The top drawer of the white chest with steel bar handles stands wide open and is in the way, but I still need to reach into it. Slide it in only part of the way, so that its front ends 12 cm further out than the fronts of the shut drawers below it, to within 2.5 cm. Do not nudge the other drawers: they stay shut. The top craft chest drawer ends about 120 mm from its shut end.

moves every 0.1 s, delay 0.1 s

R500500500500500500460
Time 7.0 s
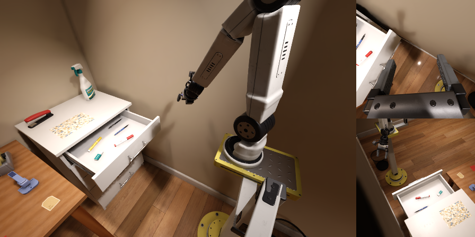C539 R508603413483573566598509515068

R495504497498500500460
R487511492494500501460
R477520487489501502469
R468526482485501503500
R464530480483502503500
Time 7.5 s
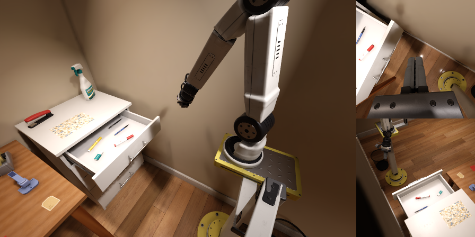C539 R500609409482580557598513513000

R463531479483503504500
R463532479484504505500
R462532480484504506500
R463532481485505507500
R464531482487506507500
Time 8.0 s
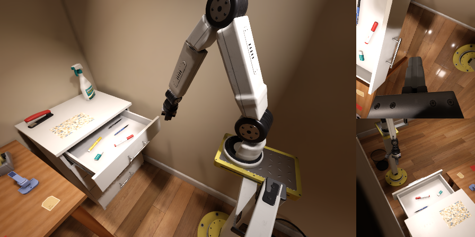C539 R482624399478591535597522503000

R465531482488506507500
R465530484489506507500
R469528487491506507500
R476522491494505506500
R482516494497505505500
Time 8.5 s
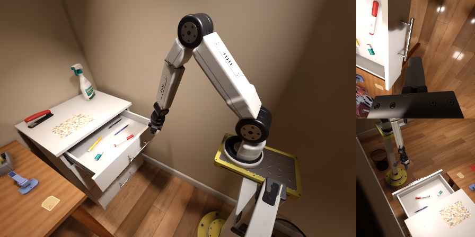C539 R462642390468593517593534485000

R485515495498504504500
R485515494499504504500
R482519494498505504500
R477525494498507505500
R475530495498508506500
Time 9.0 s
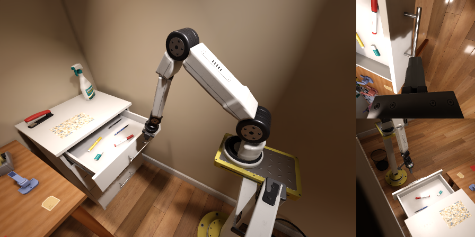C539 R453652387463592515588540475000

R476530497499508506500
R479528500499508506500
R485523502500507504500
R491516503501505503500
R496508501
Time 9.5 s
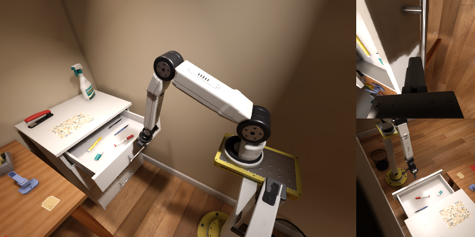C539 R442666387457588520580548463000

R499502500500501501500
hold
R500500500
R499500501
R495501504
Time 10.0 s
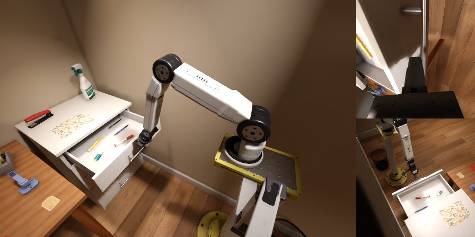C539 R441667387456587521579549462000

R492503508
R490503509500500501500
R488502509
R486501509501500501500
R485501509501501501500
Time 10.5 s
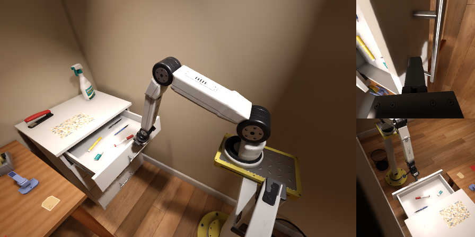C539 R437668391455587521578549462000

R481500511501501502500
R473501516
R469501518501500503500
R469501517502500503500
R469501517502500503500
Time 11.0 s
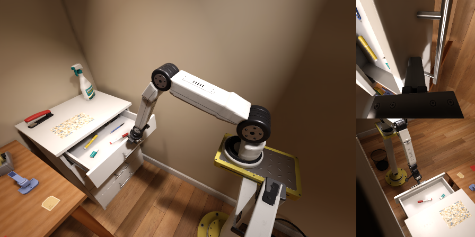C539 R425669397453585523577552463000

R469501517501501503500
R470501517501501503500
R471501517
R472501516501500502500
R474501515501500503500
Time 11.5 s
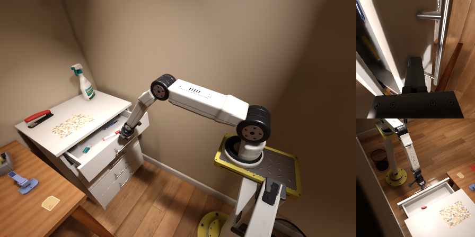C539 R410669406451583525574555463000

R478501512
R482501510501500502500
R487501508
R490501506
hold
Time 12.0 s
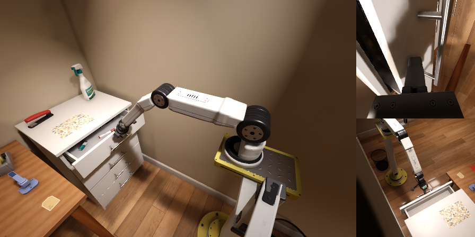C539 R402669410448582526573558463000

hold
hold
R506497497500500499500
R515493492499500497500
R525486486498500496500
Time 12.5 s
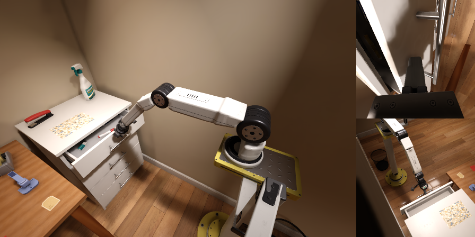C539 R403668410449582526574557463000

R531480483498499496540
R533474482498499496540
R532471483498500497540
R529468484499500498540
R527468485500500499526
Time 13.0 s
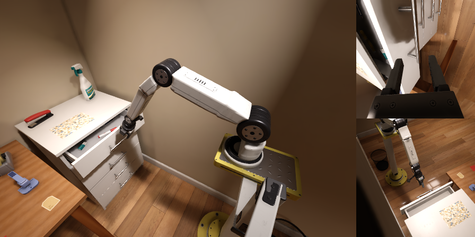C539 R419655401454586523577551462052

R521473488500500500500
R514481492
R507490496
hold
hold
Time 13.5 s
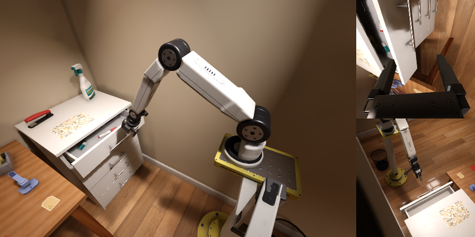C539 R427644396454586523577551462067

hold
R500500500
hold
hold
hold
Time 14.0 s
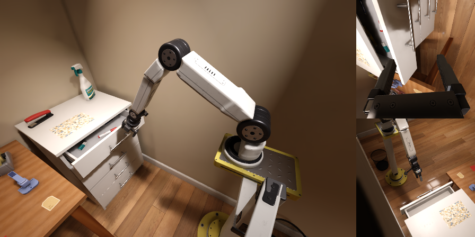C539 R427644396455586523577551462067

hold
hold
hold
hold
hold
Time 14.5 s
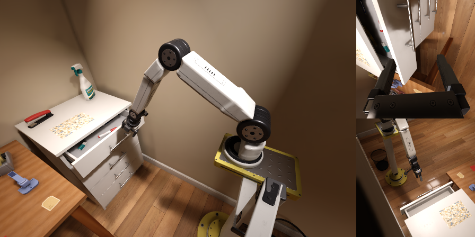C539 R427644396455586523577551462067

done
